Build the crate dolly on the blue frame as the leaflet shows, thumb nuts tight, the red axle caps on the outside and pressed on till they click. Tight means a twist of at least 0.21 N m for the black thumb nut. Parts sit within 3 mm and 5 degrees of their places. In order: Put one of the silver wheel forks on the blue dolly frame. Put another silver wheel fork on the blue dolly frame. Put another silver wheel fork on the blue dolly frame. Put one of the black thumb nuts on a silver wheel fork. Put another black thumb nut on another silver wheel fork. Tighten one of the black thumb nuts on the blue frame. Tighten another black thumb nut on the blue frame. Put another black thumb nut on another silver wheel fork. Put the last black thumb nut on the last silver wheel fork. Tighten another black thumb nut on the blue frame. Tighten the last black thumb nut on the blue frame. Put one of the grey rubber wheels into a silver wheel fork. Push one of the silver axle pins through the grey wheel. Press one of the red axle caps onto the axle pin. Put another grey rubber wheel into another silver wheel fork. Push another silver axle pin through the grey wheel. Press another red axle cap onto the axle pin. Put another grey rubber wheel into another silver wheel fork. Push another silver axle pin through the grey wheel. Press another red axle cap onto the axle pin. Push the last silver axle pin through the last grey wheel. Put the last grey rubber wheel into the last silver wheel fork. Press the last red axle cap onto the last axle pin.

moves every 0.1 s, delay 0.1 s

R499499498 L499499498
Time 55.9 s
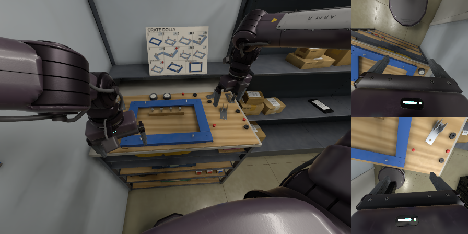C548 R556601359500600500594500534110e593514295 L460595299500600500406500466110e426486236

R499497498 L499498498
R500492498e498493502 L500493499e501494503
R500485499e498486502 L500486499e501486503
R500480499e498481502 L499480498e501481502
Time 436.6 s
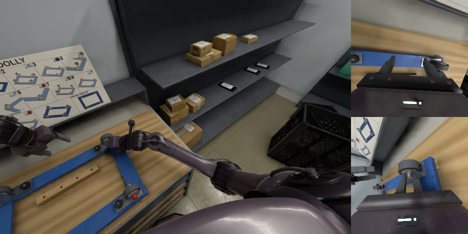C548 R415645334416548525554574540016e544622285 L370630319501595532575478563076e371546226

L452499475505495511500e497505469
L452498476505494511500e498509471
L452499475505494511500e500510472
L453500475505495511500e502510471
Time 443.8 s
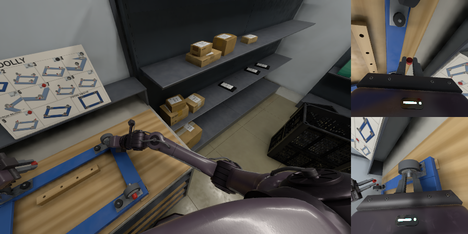C548 R415645334416548525554574540016e544622287 L357634303502584555429462559017e372557193

L535510512496484475500
L526517508496486478500
L516521505496490484500
L508520502498495491500e497500513
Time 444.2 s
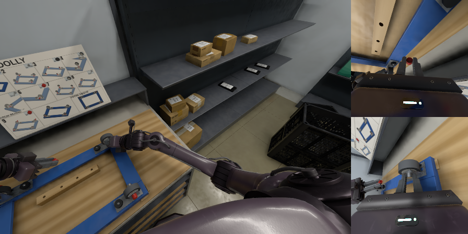C548 R415645334416548525554574540016e544622286 L370640308519583552409495542017e371558200

L503515500
L500506499
hold
hold
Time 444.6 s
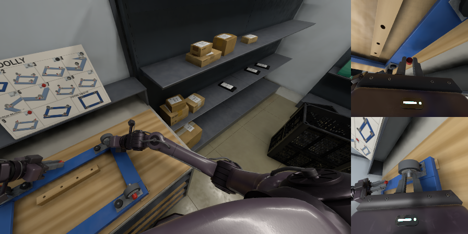C548 R415645334416548525554574540016e544622286 L371645308522583552408500540017e370558203

hold
L501505500
L501511501
L501512501500499500500
L501510500
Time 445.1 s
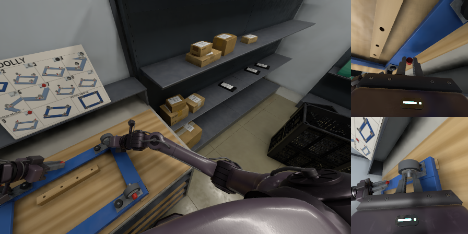C548 R415645334416548525554574540016e544622286 L371648308522583551408500540017e370558205

L501509499
L501508500
hold
hold
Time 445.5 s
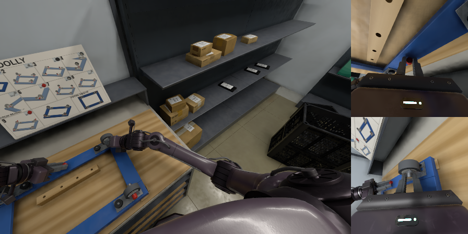C548 R415645334416548525554574540016e544622286 L371652309522583552408500539017e370559206

L501500499
L501500499500500500510
L501500499500500500507
hold
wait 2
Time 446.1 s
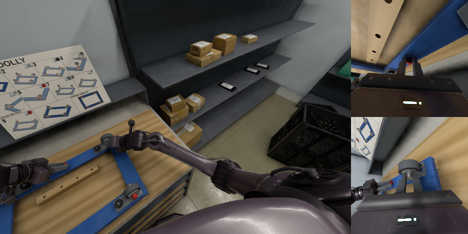C548 R415645334416548525554574540016e544622286 L371653309522582552408500539017e370559206

hold
L501499500499500501500
L501499500495500502500
L501499500490500504500
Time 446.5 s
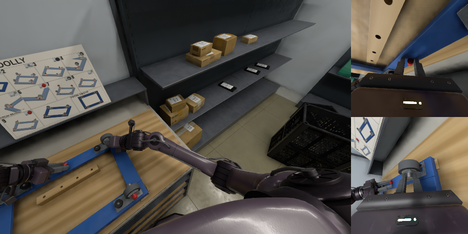C548 R415645334416548525554574540016e544622286 L371653308521583551408500539024e370559206

L501500501487500506500
L501500501486500506500
L501500499486500506500
L501499499486500506500
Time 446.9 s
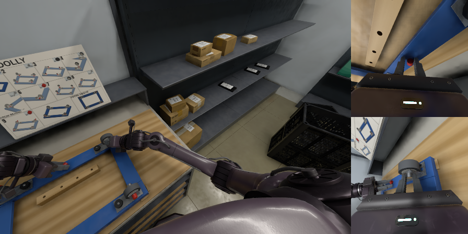C548 R415645334416548525554574540016e544622286 L371653309515592536408500539024e370558215

L501500499486500506500
L501500500487500506500
L501500499486500506500
L501499499487500506500
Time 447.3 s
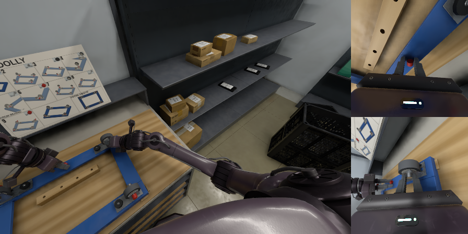C548 R415645334416548525554574540016e544622286 L371654308507598516408500539024e371557228

L501499500492500504500
hold
hold
hold
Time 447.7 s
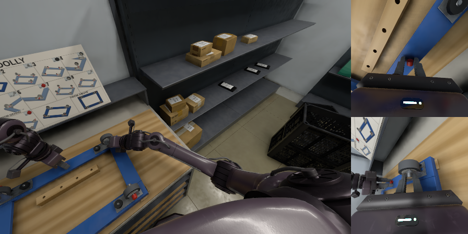C548 R415645334416548525554574540016e544622286 L371654308501600503408500539024e373556237

L502499499500500500476
hold
hold
hold
hold
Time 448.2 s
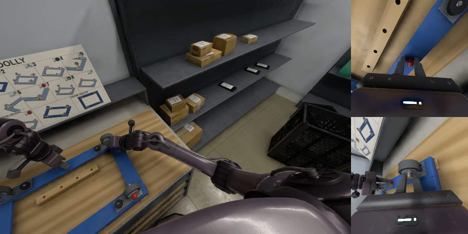C548 R415645334416548525554574540016e544622286 L371654308501600503408500539023e374556237

hold
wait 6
L501498499
L501491499
L501482500e501490501
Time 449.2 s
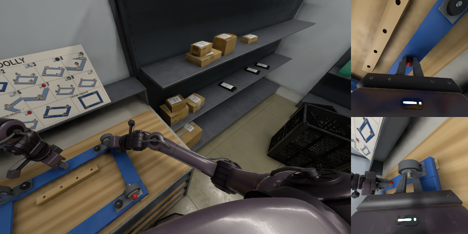C548 R415645334416548525554574540016e544622286 L371653308501600503408500539017e374556237

L501472500500503500500
L503465502499507500500
L508466507499516500500e504482508
L513471514499525501500e508480517
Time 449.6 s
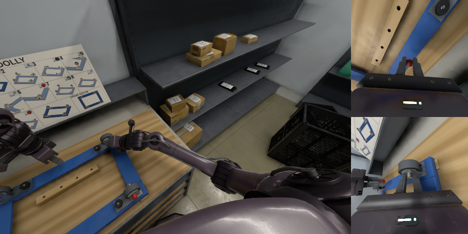C548 R415645334416548525554574540016e544622286 L372640309502600503411500546017e373551236

L516479518499530501500e511484523
L518488520499531501500e513488526
L519495522500530501500
L520498523500530500500
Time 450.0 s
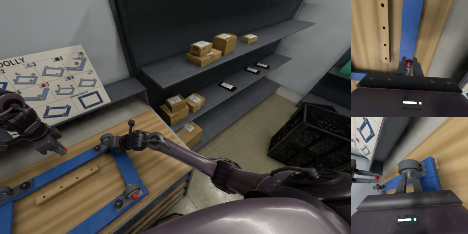C548 R415645334416548525554574540016e544622286 L378633317501600501441500581017e377543244

L520500523500530500500
L520499524500530501500
L521499524500531501500
L521499524500531500500
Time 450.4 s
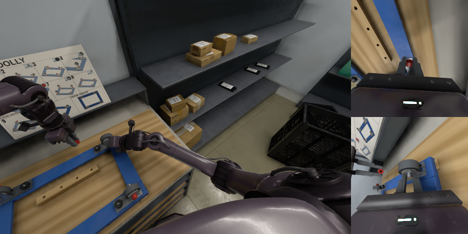C548 R415645334416548525554574540016e544622286 L387633328501600500483500599017e384542255

L521499523500530500500
L521499523500530500500
L520500523500530500500
L519502523500530499500
